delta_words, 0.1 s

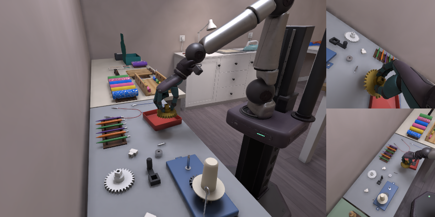R 12 317 662, 0 100 0, -98 0 -21, 21, tips 15 28 124, 25 64 125, 6 65 125, -10 43 56, -22 41 51. Camera 435, -1 43 90, 100 1 0

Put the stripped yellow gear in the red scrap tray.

R left 16 down 14 away 66 cw 2 close 14t502518495i498491497m500493497r500500500l500500500
